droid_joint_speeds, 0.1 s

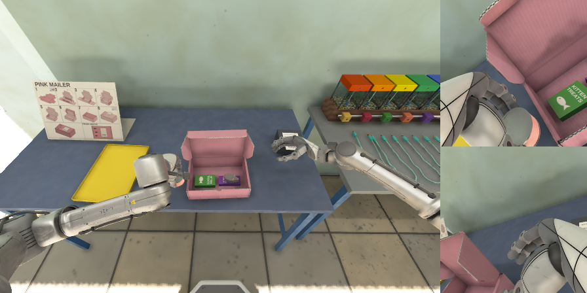R joints 21 58 -34 102 110 -28 21, 609 -228 166, -10 90 -42, 100 9 -4, 48, tips 13 19 134, 25 83 135, 7 83 135, -11 84 131. L joints 26 44 -58 129 9 -89 75, 519 169 126, 0 1 -100, -100 -4 0, 53, tips 13 -16 134, 25 -85 136, 6 -85 136, -11 -80 131. Torso joints 832. Base. Head 0 48. Camera 134 -1 729, 67 0 -74, 0 -100 0

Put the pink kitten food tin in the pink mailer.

[0.00, 0.00, 0.00, 0.01, 0.00, 0.00, 0.01, 0.54, 0.000, 0.000, 0.000, 0.000, 0.000, 0.000, 0.000, 0.000, 0.000, 0.000, 0.000, 0.000, 0.27, -0.55, -0.21, -0.26, -0.10, -0.33, 0.10, 0.64, 0.000, 0.000, 0.000, 0.000, 0.000, 0.000, 0.000, 0.000, 0.000, 0.000, 0.000, 0.000, -0.001, 0.000, 0.000, 0.00, 0.00, 0.00]
